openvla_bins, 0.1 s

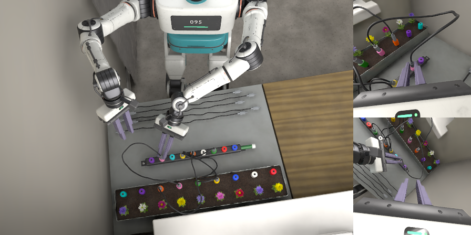R -181 55 1060, 8 64 76, -66 61 -44, 27. L -60 156 1226, -28 84 47, -89 -41 21, 14. Base. Camera 2081, -6 -34 -94

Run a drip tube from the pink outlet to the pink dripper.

128 128 128 128 128 128 54 128 129 130 128 128 128 0 128 128 128
